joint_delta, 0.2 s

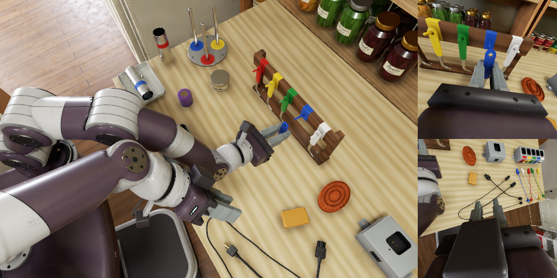R joints -29 0 3 125 125 -45 -128, 427 -134 298, 55 -35 -75, 10 -87 48, 26. L joints -27 42 34 77 43 -55 161, 654 32 132, 96 15 -24, 15 -99 0, 18. Torso joints 715. Camera 398 -247 831, 8 44 -89, 92 -38 -10

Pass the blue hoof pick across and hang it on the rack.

L513518487476493518490482
